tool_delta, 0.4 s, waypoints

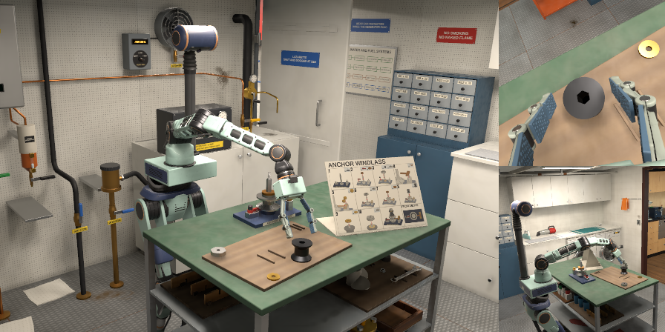R 194 666 1533, 26 83 -49, -89 1 -47, 86. Base. Camera 1640, 1 28 96, 100 -3 0

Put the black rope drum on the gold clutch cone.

R481496529500501500500
